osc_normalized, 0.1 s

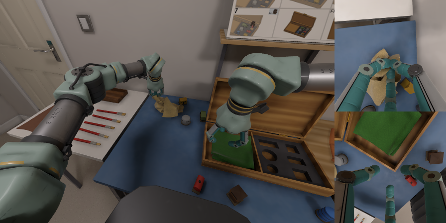R 436 -83 171, 17 0 -99, -99 1 -17, 46, tips 0 -31 146, 27 15 147, -27 15 147. L 733 259 101, 40 17 -90, 83 34 43, 0, tips 0 6 148, 6 -3 148, -10 -4 147. Base. Head 15 40. Camera 109 22 527, 74 20 -65, 26 -97 0

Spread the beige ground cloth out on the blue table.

[0.000, 0.000, 0.000, 0.000, 0.000, 0.000, 0.35, 0.000, 0.000, 0.000, 0.000, 0.000, 0.000, 0.000, 0.000, 0.000, -0.050, -0.028, 0.119, 0.006, 0.031, -0.008, 0.76, 0.000, 0.000, 0.000, 0.000, 0.000, 0.000, 0.000, 0.000, 0.000, 0.000, 0.000, 0.000, 0.000, 0.000]
